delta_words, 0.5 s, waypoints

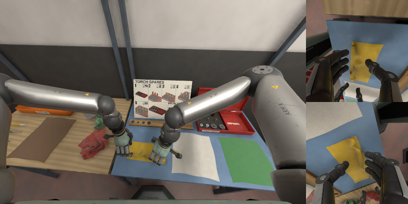R 25 595 192, -18 98 -2, -44 -10 -89, 39, tips 0 -29 145, 23 28 146, 0 28 147, -23 28 147. L -137 590 222, 15 98 -15, 11 14 98, 40, tips 0 30 145, 23 -28 146, 0 -28 146, -23 -28 146. Base. Head 0 45. Camera 672, 0 71 70, 100 0 0

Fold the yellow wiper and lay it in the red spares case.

R down 17 near 6 tipnear 2 ccw 20 tipleft 1 open 1t500500500i500500500m500500500r500500500 L right 23 down 23 near 15 tipleft 1 close 1t500500500i500500500m500500500r500500500 B500500500
